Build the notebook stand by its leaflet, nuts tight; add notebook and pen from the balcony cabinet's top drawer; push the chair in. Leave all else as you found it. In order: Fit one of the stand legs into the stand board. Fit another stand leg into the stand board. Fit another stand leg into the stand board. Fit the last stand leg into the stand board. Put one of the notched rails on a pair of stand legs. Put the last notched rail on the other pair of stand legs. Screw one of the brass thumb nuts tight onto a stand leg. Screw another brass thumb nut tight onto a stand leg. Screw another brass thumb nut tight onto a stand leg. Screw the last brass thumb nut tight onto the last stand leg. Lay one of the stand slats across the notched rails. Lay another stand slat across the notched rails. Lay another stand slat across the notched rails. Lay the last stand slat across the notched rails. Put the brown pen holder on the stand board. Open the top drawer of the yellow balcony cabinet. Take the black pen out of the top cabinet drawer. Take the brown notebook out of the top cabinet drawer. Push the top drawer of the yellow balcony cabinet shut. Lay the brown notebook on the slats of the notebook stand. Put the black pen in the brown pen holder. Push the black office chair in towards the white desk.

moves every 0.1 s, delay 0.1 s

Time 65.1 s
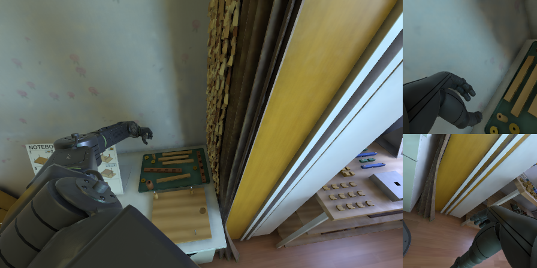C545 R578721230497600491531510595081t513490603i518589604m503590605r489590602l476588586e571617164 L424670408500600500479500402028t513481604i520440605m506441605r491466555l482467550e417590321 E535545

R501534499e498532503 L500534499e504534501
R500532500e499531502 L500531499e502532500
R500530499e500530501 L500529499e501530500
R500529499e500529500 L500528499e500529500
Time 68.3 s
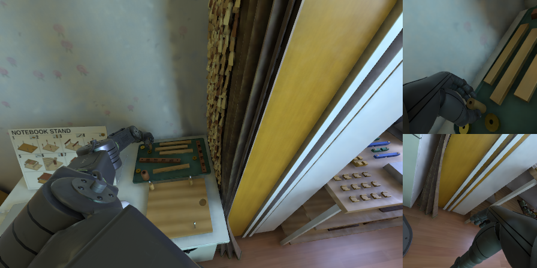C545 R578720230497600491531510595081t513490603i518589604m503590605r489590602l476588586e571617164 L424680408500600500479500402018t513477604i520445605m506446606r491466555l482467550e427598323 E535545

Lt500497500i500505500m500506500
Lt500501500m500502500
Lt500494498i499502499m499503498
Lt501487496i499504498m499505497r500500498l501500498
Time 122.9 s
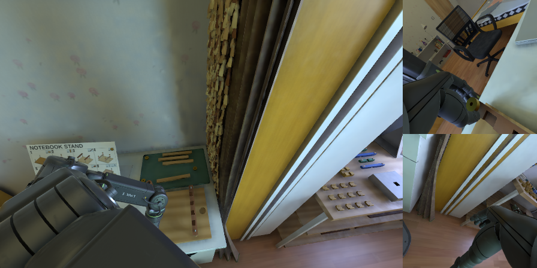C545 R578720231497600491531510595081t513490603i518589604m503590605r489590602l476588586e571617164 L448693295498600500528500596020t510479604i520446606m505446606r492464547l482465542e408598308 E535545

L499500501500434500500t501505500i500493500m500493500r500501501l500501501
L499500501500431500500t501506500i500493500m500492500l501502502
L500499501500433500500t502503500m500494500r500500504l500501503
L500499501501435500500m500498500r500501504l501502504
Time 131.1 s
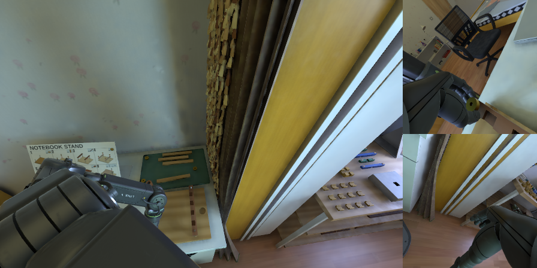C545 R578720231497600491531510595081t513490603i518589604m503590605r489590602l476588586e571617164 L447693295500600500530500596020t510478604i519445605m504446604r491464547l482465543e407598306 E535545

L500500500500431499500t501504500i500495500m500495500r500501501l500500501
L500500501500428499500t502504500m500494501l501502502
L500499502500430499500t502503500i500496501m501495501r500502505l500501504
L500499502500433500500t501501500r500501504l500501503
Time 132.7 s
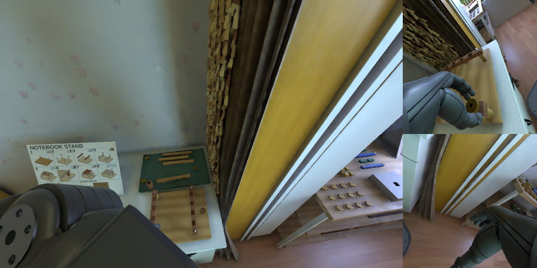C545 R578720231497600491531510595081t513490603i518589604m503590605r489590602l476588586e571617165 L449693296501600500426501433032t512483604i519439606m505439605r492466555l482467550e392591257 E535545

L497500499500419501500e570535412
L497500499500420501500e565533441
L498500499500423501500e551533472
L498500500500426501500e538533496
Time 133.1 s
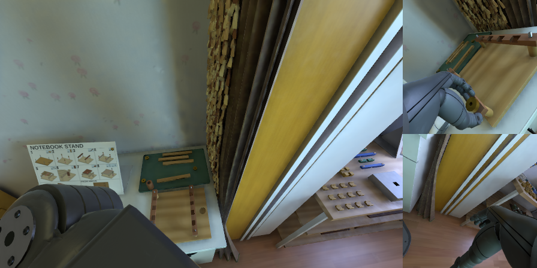C545 R578720231497600491531510595081t513490603i518589604m503590605r489590602l476588586e571617165 L448693296501600500501500400032t512483604i519439606m505439605r492466555l482467550e410601230 E535545

L498499500500429501500e533534507
L498499500500433501500e541535505
L498499499499443501500
L499499498499455501500
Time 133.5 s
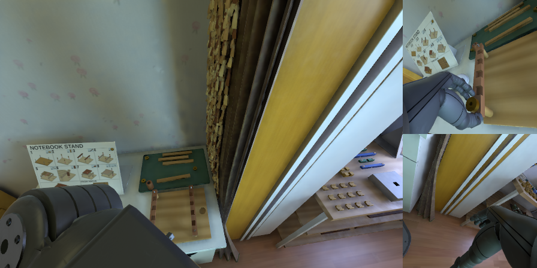C545 R578720231497600491531510595081t513490603i518589604m503590605r489590602l476588586e571617165 L448693296502600501570499428032t512483604i519439606m505439605r492466555l482467550e421612228 E535545

L499499498499471501500
hold
L498501499499493501500
L498501500
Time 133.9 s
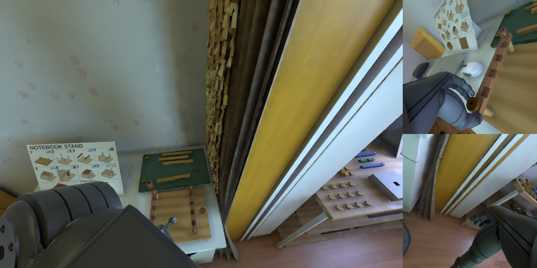C545 R578720231497600491531510595081t513490603i518589604m503590605r489590602l476588586e570617165 L447693296501600501592499460032t512483604i519439606m505439605r492466555l482467550e432617228 E535545

hold
hold
hold
hold
L499500501
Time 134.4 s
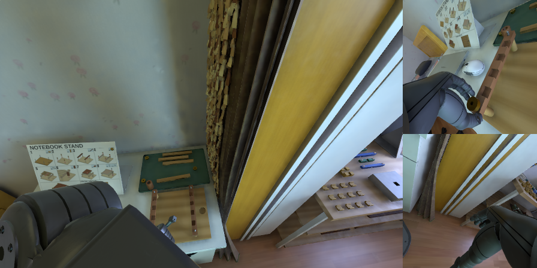C545 R578720231497600491531510595081t513490603i518589604m503590605r489590602l476588586e571617165 L447693296500600500593500462032t512483604i519439606m505439605r492466555l482467550e433618228 E535545

L499501502
hold
hold
L499500501
hold
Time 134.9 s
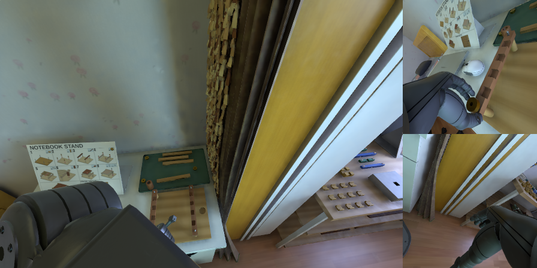C545 R578720231497600491531510595081t513490603i518589604m503590605r489590602l476588586e571617165 L447693296500600500593500462032t512483604i519439606m505439605r492466555l482467550e433618228 E535545

hold
L499500500500501500500t500495500i500506500m500505500
L499499500500502500500t500490500
L500499500500503500500i500506500m500505500
L500499500500504500500t500501500i500506500m500505500
L499500500500504500500t500499500i500502500m500503500
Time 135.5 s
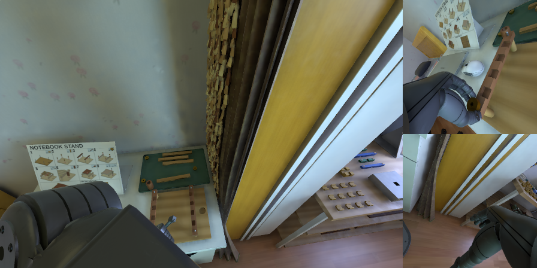C545 R578720231497600491531510595081t513490603i518589604m503590605r489590602l476588586e571617165 L447693296500600500592500461022t512479605i519444606m505443605r492466555l482467550e432618228 E535545

L499500500500506500500t501494498i500503499m500502499
L499500500500515500500t501486497i500504498m500503498r500500497l500500498e481491503
L500500500500525500500t502482495i499506497m500505497l501500498
L499500501500537500500i499507498e453478513
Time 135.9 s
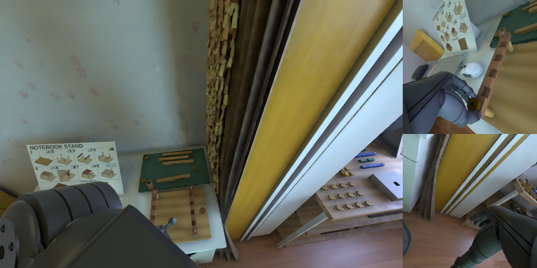C545 R578720231497600491531510595081t513490603i518589604m503590605r489590602l476588586e571617165 L447693296500600500589500455019t513478604i520446605m505447604r492466555l482467550e430617228 E535545

L499500501500545500500t501483494i499508497m500505498r500500498l501500498e444473521
L499500501500550500500t501484495r500500498e436469534
L499500501500553499500r500500498l500500498
L499500500500555499500r500500498l500500498e443464545
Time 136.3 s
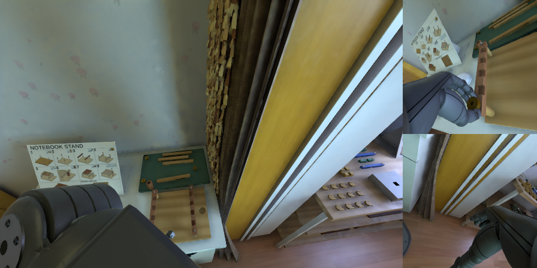C545 R578720231497600491531510595081t513490603i518589604m503590605r489590602l476588586e571618165 L447693296499600500562501422017t513476604i520446605m506447604r492466552l483467547e415610233 E535545

L500499500499557499500r500500498
L500499500499559500500
L500500500499560500500r500499498l500499498e463467555
L500500500500560500500
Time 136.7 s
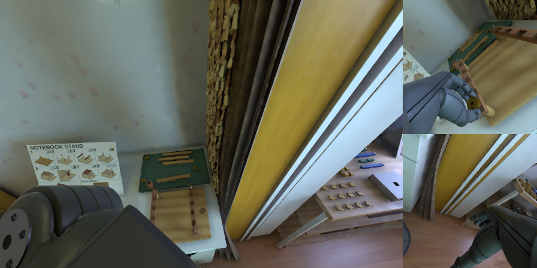C545 R578720231497600491531510595081t513490603i518589604m503590605r489590602l476588586e571618165 L447693296500600501508501400017t513476604i520446605m506447604r492466550l482467545e399599247 E535545

L500500499500560499500e477472556
L500500499499560500500
L500500499499559500500r500499499l500499499
L500500499499559500500
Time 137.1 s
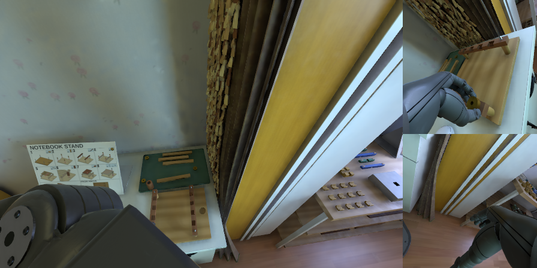C545 R578720231497600491531510595081t513490603i518589604m503590605r489590602l476588586e571617165 L447693296500600501446501416017t513476604i520446605m506447604r492465548l482466543e391591263 E535545

L500499499499558500500
L499499499499558501500
L499500499500558501500
L499500499500557500500
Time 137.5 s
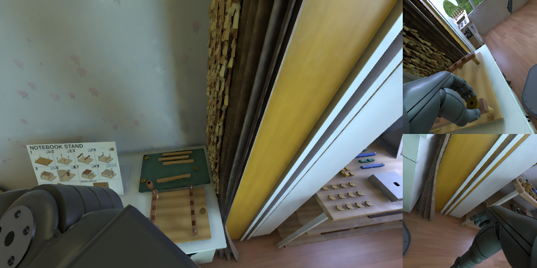C545 R578720231497600491531510595081t513490603i518589604m503590605r489590602l476588586e571617164 L448693296500600501407501464017t512476604i520446605m506447604r492465547l482465543e390588271 E535545

L499500499500555500500
L499499499499553500500
L499499499499552500500
L499499499499552500500
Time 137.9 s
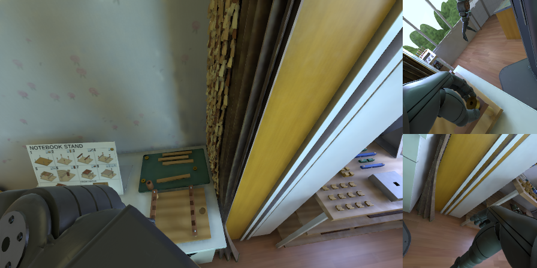C545 R578720231497600491531510595081t513490603i518589604m503590605r489590602l476588586e571617164 L447693296500600501403500524017t512476604i520446605m506447604r492465547l482465543e391589279 E535545

L499499499500552501500
L499499499500553501500
L499499499500554501500
L499499499500556500500
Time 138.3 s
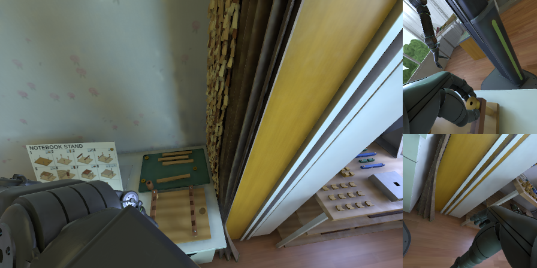C545 R578720230497600491531510595081t513490603i518589604m503590605r489590602l476588586e571617164 L447693295500600501431500572017t511476604i520446605m506447604r492465547l482465543e395591290 E535545

L499499499500558500500t504485495m499507497r499499499
L499500499500560501500
L499500500500560501500e523516523
L499499500500553501500e522510526
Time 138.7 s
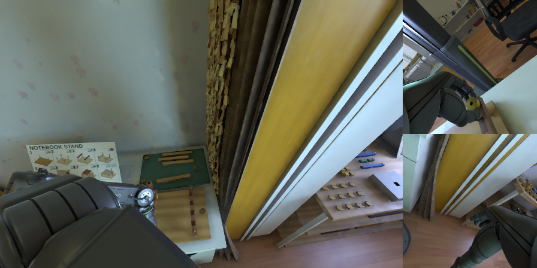C545 R578720230497600491531510595081t513490603i518589604m503590605r489590602l476588586e571617164 L447693295501600501486500599017t512476604i520446605m505447604r491464547l482465543e401597297 E535545

L499499501500543501500t504483495i499508498m500505498e519504526
L499499501500528501500
hold
hold
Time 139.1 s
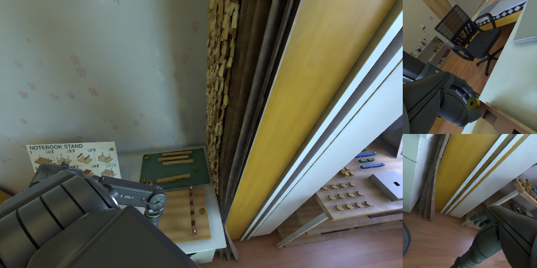C545 R578720231497600491531510595081t513490603i518589604m503590605r489590602l476588586e571617164 L447693295500600500536500593017t513476604i520446605m505448604r491464547l482465543e406599304 E535545

Lt501484495
hold
hold
L499500499500497500500t501492498i499505499m500503499
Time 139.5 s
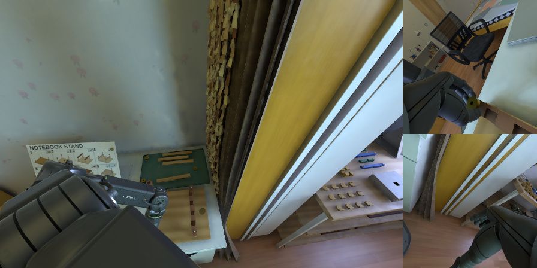C545 R578720231497600491531510595081t513490603i518589604m503590605r489590602l476588586e571617164 L447693296500600500541500591017t513476604i520446605m505448604r491464547l482465543e407599305 E535545

L499500499500494500500t501500500i500499500m500501500e499494504
L499500499500484500500t501501500m500499500
L500500500500473499500t501501500i500498500m500498500
L500500500500456499500t501501500i500497500m500497500
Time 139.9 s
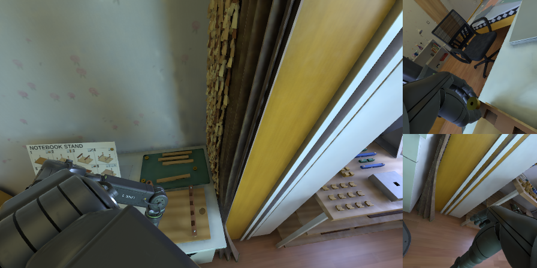C545 R578720231497600491531510595081t513490603i518589604m503590605r489590602l476588586e571617164 L447693296500600500536500593019t513478604i520445605m505447604r491464547l482465543e407599306 E535545

L500499499500441499500t501502500i500497500m500497500
L500499500500432500500t501504500i500495500m500495501r500501503l500501503
L500499500500428500500t500504500m500495501
L500499501500430500500r500502506l501502505
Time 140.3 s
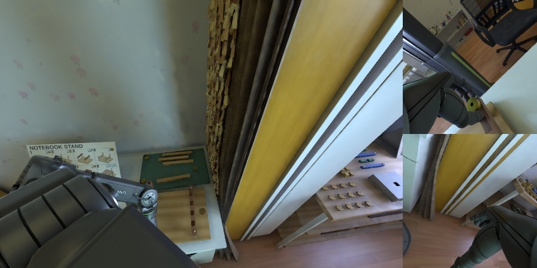C545 R578720231497600491531510595081t513490603i518589604m503590605r489590602l476588586e571618164 L447694295500600500484500599026t514481604i520441605m505443604r491464547l482465543e403593305 E535545

L500499502500433499500t499501500m501497500r500501503l500500503
L500500502500437500500
L499500502501441500500r500500502l500500501
L499501501501444501500l500500501
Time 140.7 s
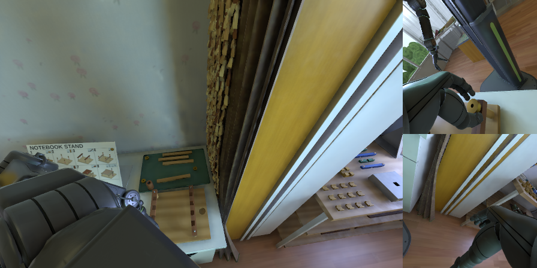C545 R578720231497600491531510595081t513490603i518589604m503590605r489590602l476588586e571618164 L448693295501600499423501563032t513483604i520439605m505439605r491466552l481466547e397586301 E535545

L499500500501447501500
L498500500500447501500r500500502l501500501
L498500500501446500500
L497500501501442500500
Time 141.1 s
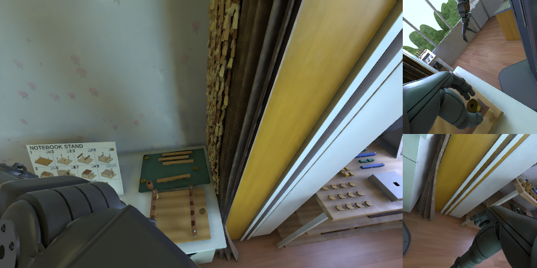C545 R578720231497600491531510595081t513490603i518589604m503590605r489590602l476588586e571618164 L448693295500600499401501510032t513483604i520439605m506438605r491466554l481466548e392585291 E535545

L497500501501438501500l500501501
L497499501500432501500
L497500500500426501500
L497500500500422501500e544531383
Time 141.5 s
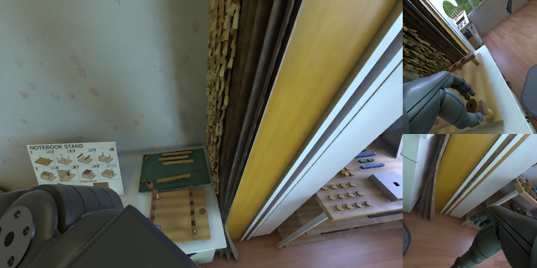C545 R578720231497600491531510595081t513490603i518589604m503590605r489590602l476588586e571618165 L448694296501600500414501449032t513483604i520439605m506438605r491466555l482467550e390589266 E535545

L497500499500420501500e564535388
L497499498500420501500e570535411
L498499498500420501500e565534440
L499500499500423501500e552533471
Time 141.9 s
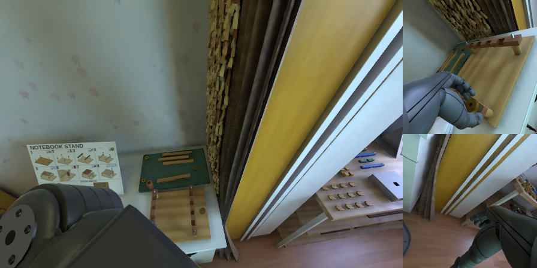C545 R578720231497600491531510595081t513490603i518589604m503590605r489590602l476588586e571617165 L448694296501600499479500402032t513483604i520439605m506438605r491466555l482467550e405599234 E535545

L499499500500426501500e539533495
L499499501501429501500e534534507
L498499501501433501500
L499499500500443501500e546531501
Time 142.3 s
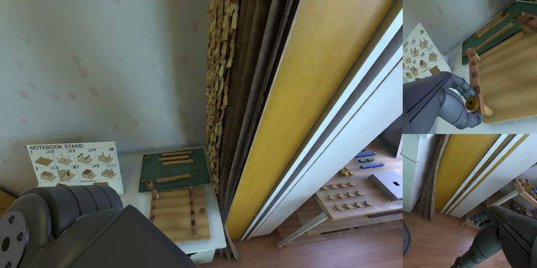C545 R578720231497600491531510595081t513490603i518589604m503590605r489590602l476588586e571617165 L447694296501600500556499417032t513483604i520439605m506438605r491466555l482467550e418609228 E535545

L500500499499455501500
L500500498499471501500
L499500499
L499500499
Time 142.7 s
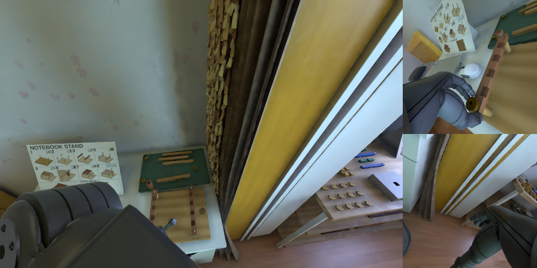C545 R578720231497600491531510595081t513490603i518589604m503590605r489590602l476588586e570617165 L447693296501600501590499457032t513483604i520439605m506438605r491466555l482467550e431617228 E535545

hold
hold
hold
L498500501500501500500t500497500i500502500m500502500
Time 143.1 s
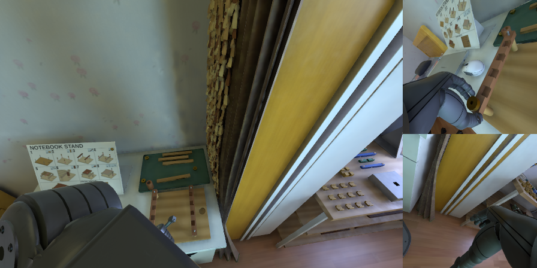C545 R578720231497600491531510595081t513490603i518589604m503590605r489590602l476588586e571617165 L447693296500600500593500462032t513483604i520439605m506438605r491466555l482467550e433618227 E535545

L497501502500502500500t500491500i500508500m500508500
L497501502500503500500t500498500i500501500m499500500
L498501501500504500500t500492498i500504499m500503499r500500499l501500499
L499500501500504500500t500501500i500503500m500503500r500500501l501500500
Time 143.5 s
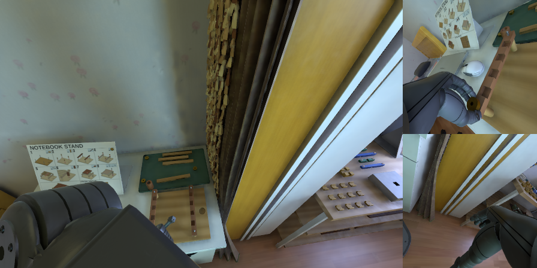C545 R578720231497600491531510595081t513490603i518589604m503590605r489590602l476588586e571617165 L446693296500600500592500460024t513479605i520443605m505442605r491466555l482467550e432618228 E535545

L499500500500506500500
L499500501500515500500i500503501r500500501
L499500500500525500500t500499500i500501500m500499500e470486505
L500500501500536500500t501491498i499503499m500502499r500500499e454479513
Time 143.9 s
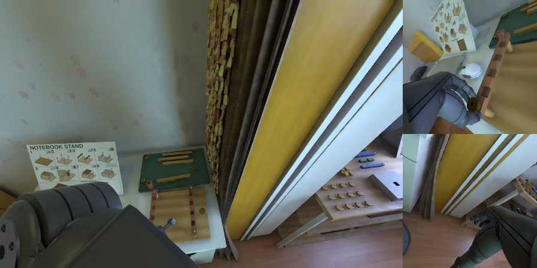C545 R578720231497600491531510595081t513490603i518589604m503590605r489590602l476588586e571617165 L446693296500600500588500452021t513480605i520446606m505446605r491466556l482467550e430617228 E535545

L499500500500544500500t501484496i499506498m500505498r500500497l500500498e442473523
L499500500500550500500t501481494i499508497m499507497e436469534
L499500500500553500500t500483495l501500498
L499500500499555500500t499482495i499508498m500507498r500500498l501500498
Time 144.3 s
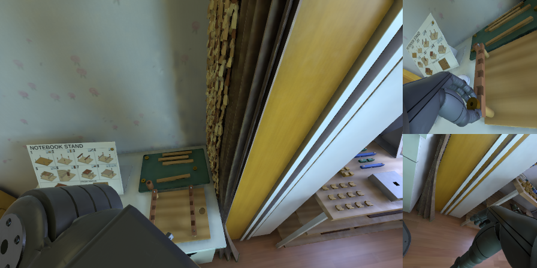C545 R578720231497600491531510595081t513490603i518589604m503590605r489590602l476588586e571617165 L446693296500600501557501418017t514477604i520447605m505447604r491466553l482467548e415610233 E535545

L499500500499557500500t499483495i499508498r500500498e451464546
L499499500499558500500r500500498l500500498
L499500500499559499500r500500498l500500498e462466556
L499500500499560499500
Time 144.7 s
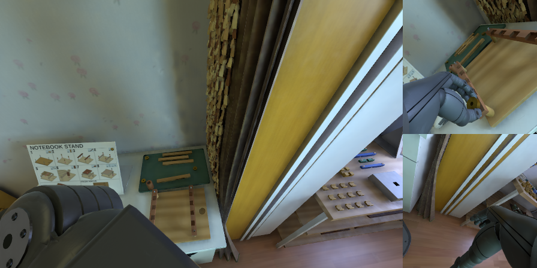C545 R578720231497600491531510595081t513490603i518589604m503590605r489590602l476588586e571618165 L447694296499600501500501400017t514477604i520447605m506447605r492466551l482467546e399600246 E535545

L499500499499560499500m499507497r500500498l500499498
L499500499500560500500e484476550
L499500499500559500500
L499500500500558500500t498484495r500499498l500499499
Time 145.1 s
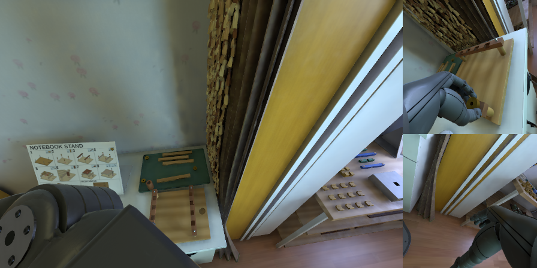C545 R578720231497600491531510595081t513490603i518589604m503590605r489590602l476588586e571617165 L447693296500600501440501420017t514476604i520447605m505447605r492466549l482466544e391591262 E535545

L499500500499557501500
L498500500499558501500e501501514
L498500500500559501500
L498500501500558500500
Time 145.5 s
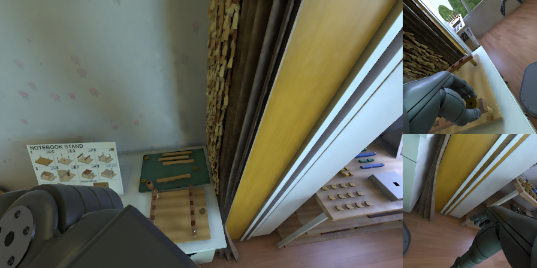C545 R578720231497600491531510595081t513490603i518589604m503590605r489590602l476588586e571618165 L447694296500600500405500470017t513476604i520447605m505446605r492465548l482465543e389588270 E535545

L499500501500557500500
L499500501500554500500m500509496r500499499
L499500501500553500500
L499499501500552500500
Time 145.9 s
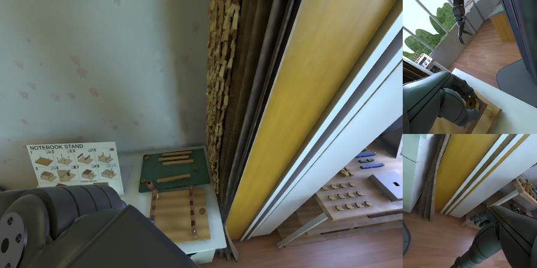C545 R578720231497600491531510595081t513490603i518589604m503590605r489590602l476588586e571618165 L447694296501600501405500530016t512476604i520448605m505446605r492465547l482465543e391590279 E535545

L499499501500552501500
L499499501500554501500
L500500501500555501500
L500500501500557501500
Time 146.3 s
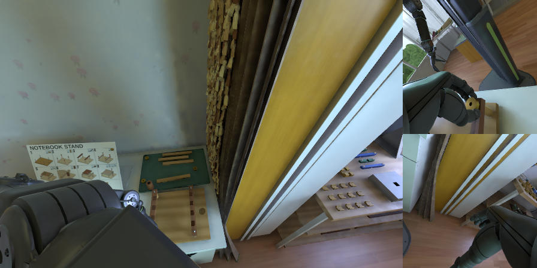C545 R578720231497600491531510595081t513490603i518589604m503590605r489590602l476588586e571618164 L447694295501600501436500577016t512476604i520448605m505446604r492465547l482465543e395592290 E535545

L500500501500558501500
L500499500500560501500
L500499500500560501500e522516523
L500499500500554501500e522511525
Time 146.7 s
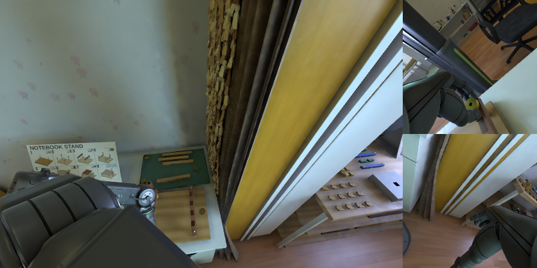C545 R578720231497600491531510595081t513490603i518589604m503590605r489590602l476588586e571618164 L446694296500600501493499600016t512476604i520448605m505446604r492465547l482465543e401597297 E535545

L500500501500544500500t502483495i499506498r500499500l500499500e519505525
L500499501500528500500
L500499500500515500500
hold
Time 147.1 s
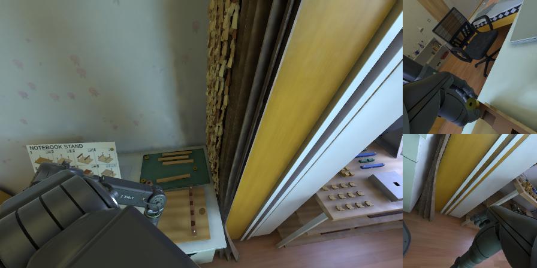C545 R578720231497600491531510595081t513490603i518589604m503590605r489590602l476588586e571617164 L446694296500600500538499592016t512476604i520448605m505446604r492464547l482465543e406599304 E535545

hold
hold
hold
L500500500500498500500t500491498i499503499m500504499
L500500500500494500500t500501500i500501500m500501500e500496505
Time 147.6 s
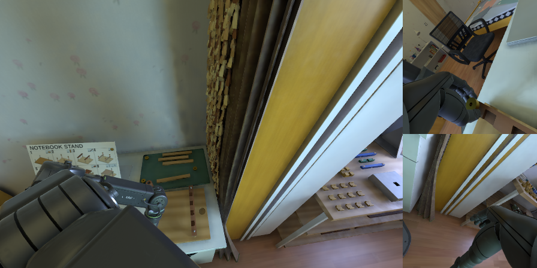C545 R578720231497600491531510595081t513490603i518589604m503590605r489590602l476588586e571617164 L446694296500600500541500591016t512476604i520448605m505446604r492464547l482464543e407599305 E535545

L500500500500485500500i500499500m500499500
L500500500500473500500t500501500i500498500m500498500
L500500499500456500500t500502500i500498500m500498500
L500500499500441500500t500503500i500497500m500498500
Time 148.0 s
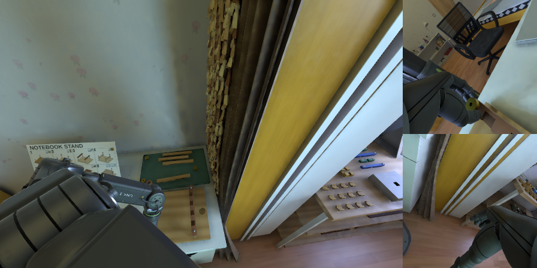C545 R578720231497600491531510595081t513490603i518589604m503590605r489590602l476588586e571617164 L446694296500600500524500597021t512478605i520446605m505444605r492464547l482464543e406597306 E535545

L500499500500433500500t501505500i500492500m500495500r500501503l500502502
L500499500500430499500l500501502
L500499501500431499500i500495500r500502506l501502504
L499500501500433499500t500501500r500500503l500501502
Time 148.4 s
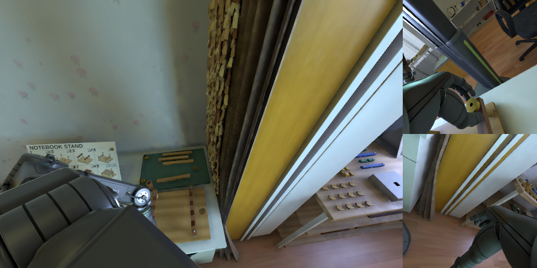C545 R578720231497600491531510595081t513490603i518589604m503590605r489590602l476588586e571617164 L447693295500600500457500590031t513483605i520439605m505439605r492465550l481466545e401590304 E535545

L499500502500437500500r500500503
L499500501500441500500r500500502l500500501
L499500501500445500500i499500500
L498500500501447500500
